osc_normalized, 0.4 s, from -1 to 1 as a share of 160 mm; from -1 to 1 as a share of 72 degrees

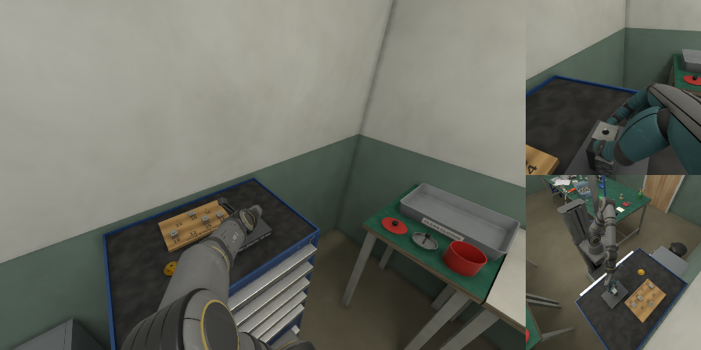R 486 -157 106, 70 0 -71, 0 -100 0, 11, tips 13 23 104, 13 55 105, 6 38 53. Base. Camera 12 107 606, 69 -49 -53, -58 -82 0

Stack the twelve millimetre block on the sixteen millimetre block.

[0.000, 0.005, -0.063, 0.000, 0.000, 0.000, 1.00, 0.000, 0.000, 0.000, 0.000, 0.000, 0.000, 0.000, 0.000, 0.000, 0.000, 0.000, 0.000]
